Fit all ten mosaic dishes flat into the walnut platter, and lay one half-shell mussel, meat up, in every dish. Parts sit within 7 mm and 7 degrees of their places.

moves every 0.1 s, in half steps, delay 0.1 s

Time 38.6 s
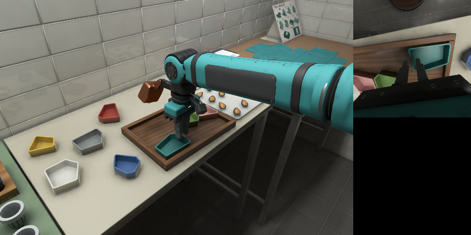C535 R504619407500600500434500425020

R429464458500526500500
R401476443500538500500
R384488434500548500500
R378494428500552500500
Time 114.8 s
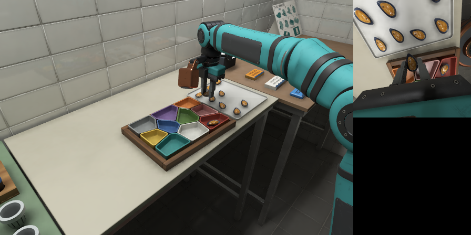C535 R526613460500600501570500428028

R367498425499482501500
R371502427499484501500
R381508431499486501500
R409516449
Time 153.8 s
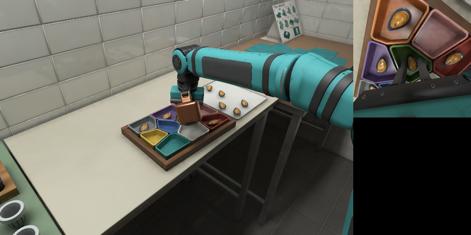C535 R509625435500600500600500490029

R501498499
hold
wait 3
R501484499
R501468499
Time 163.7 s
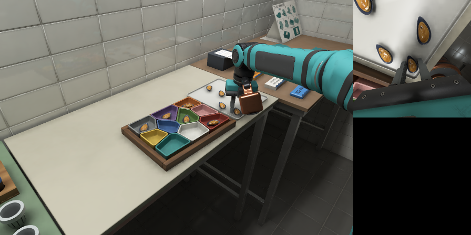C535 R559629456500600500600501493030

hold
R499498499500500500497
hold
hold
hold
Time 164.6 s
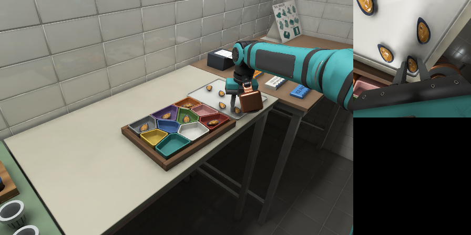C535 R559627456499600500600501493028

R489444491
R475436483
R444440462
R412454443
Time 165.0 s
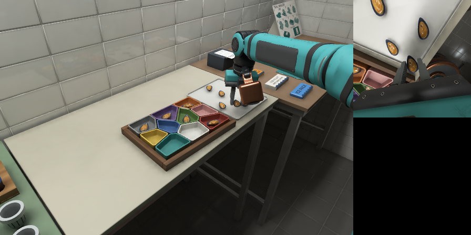C535 R556617454500600500600500493028

R390472429
R381486426
R380496424500502500500
R378498423
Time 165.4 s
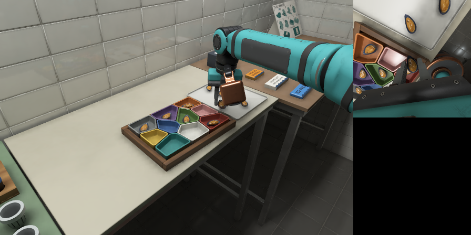C535 R538613442500600500600500493028

R377498421
R377498421
R378498423
R378500423
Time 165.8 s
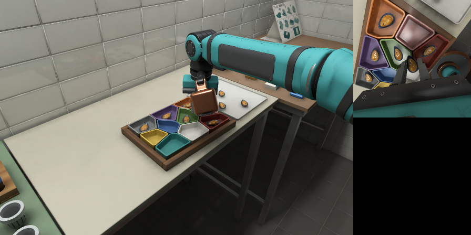C535 R516613429501600501600499492028

R378500423
R380500424499502501500
R385504427
R395510434
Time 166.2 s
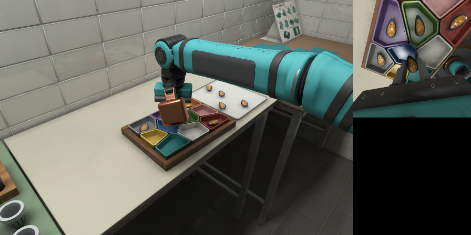C535 R495613416501600501600499491028

R420518449
R448522466
R476516484
R493508493
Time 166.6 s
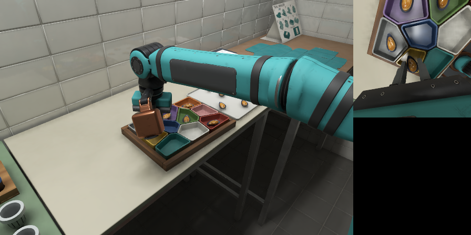C535 R482616408501600500600499491028

hold
R501498499
hold
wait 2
R503498500
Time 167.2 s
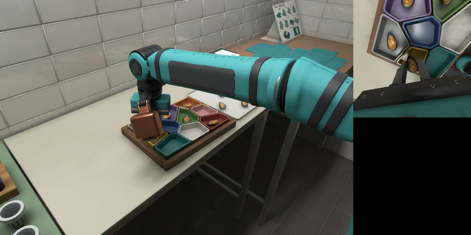C535 R481617407500600500600500491028

R504498501
hold
hold
hold
R504508499500502500500
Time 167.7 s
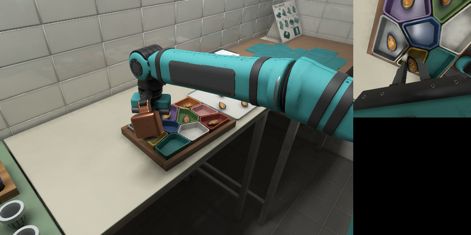C535 R481617407500600500600500491028

R504520499
R503532500500502500500
R501536499500502500500
R501532499
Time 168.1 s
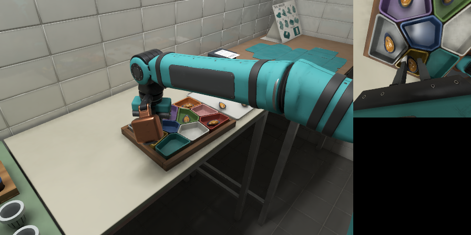C535 R482621407500600500599500490028

R501524499
hold
hold
hold
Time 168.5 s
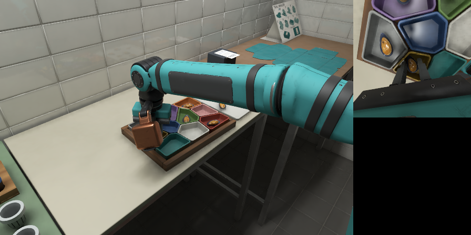C535 R481625407500600500599500489028

hold
R503498500501500501503
hold
hold
R501498499
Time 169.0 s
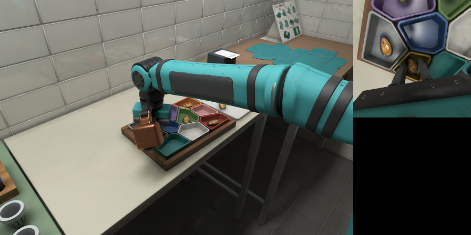C535 R482625407500600500599500489031

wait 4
R501484499
R501468499
R501452499
R506444503
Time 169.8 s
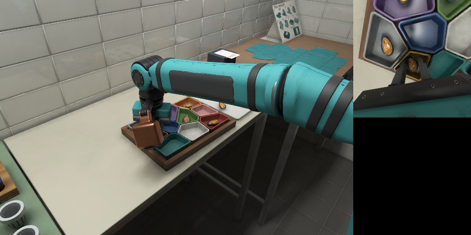C535 R481624407500600500599500489031

R516442526
R533448554
R553464587
R567482610
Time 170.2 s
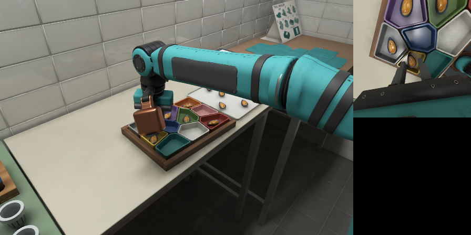C535 R483615410500600500599500490031

R574492623500502500500
R574496626500502500505
R574498626
R574498626501502499500
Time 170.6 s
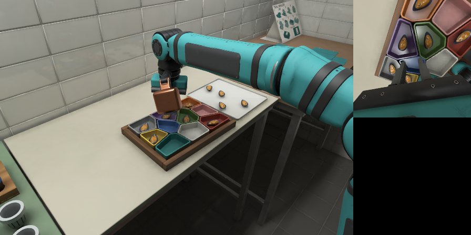C535 R495612432499600500599501489034

R577500626
R577498626
R577498626
R574498626501502499500
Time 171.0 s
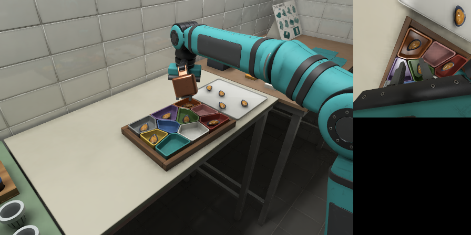C535 R508612454499600499599501488036

R574500626
R574500626
R573498624
R571500623
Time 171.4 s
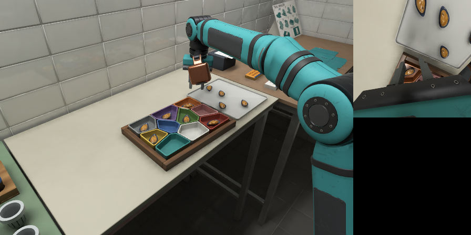C535 R521612477500600499599500488036

R568510617501502499500
R563520606
R547530574
R526532542
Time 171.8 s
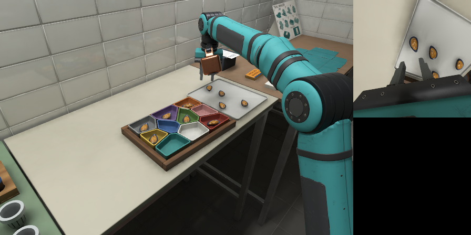C535 R533614498500600499599500487036

R510522516
R503508503
hold
hold
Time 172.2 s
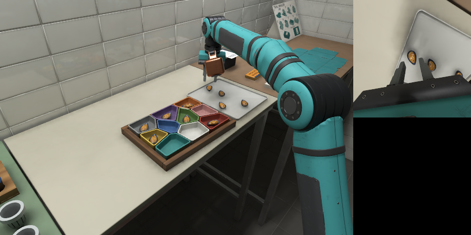C535 R536619504500600500599500487036

hold
hold
hold
R497496497
R496496496
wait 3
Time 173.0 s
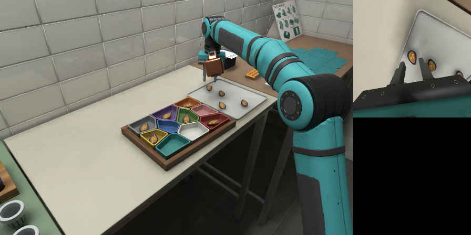C535 R536618504500600500599500487036

R500510497
R501524499500498500500
R501538499
R501542499
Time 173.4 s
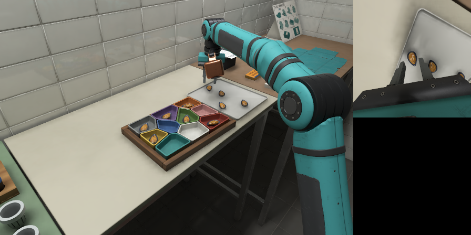C535 R536621504500600500599500487036

R500536497
R500526497
R500516497
hold
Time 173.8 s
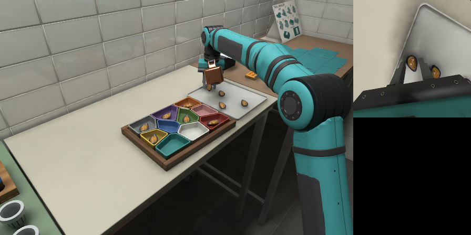C535 R536628504500600500599500488036

hold
R500498497
R500498497500500500497
hold
R499496496500500500497
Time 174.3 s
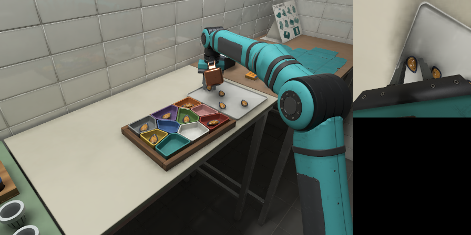C535 R536629504500600500599500487032

hold
R500496497501500501497
hold
R500498497500500500497
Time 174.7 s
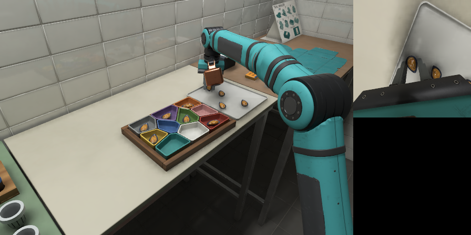C535 R536629504500600500599500488028

hold
hold
hold
R500488497
R500478497
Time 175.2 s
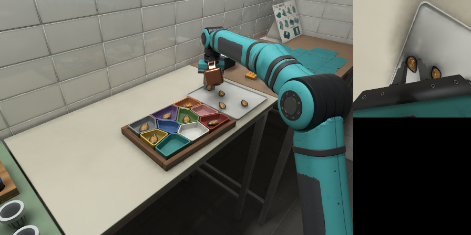C535 R536629504500600500599500487028

R500464497
R499456496
R496444487501506501500
R492436469500514500500
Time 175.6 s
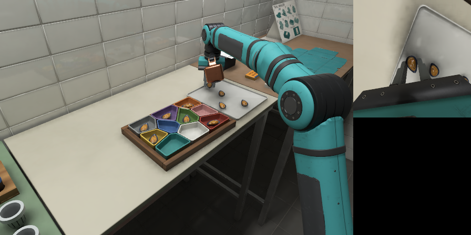C535 R536625504500600500599500488028

R482438432501526499500
R474452395501536499500
R467472371500544500500
R467484362500550500500
